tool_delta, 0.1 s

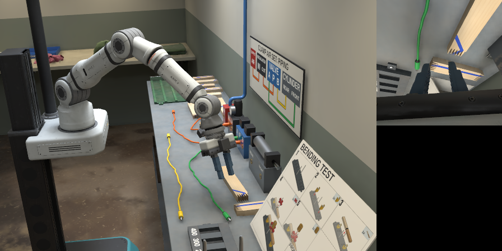R 93 656 1251, 22 92 -32, 81 1 59, 30. Base. Camera 755, -2 36 93, 100 4 0

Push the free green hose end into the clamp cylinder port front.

R466463529507500518500
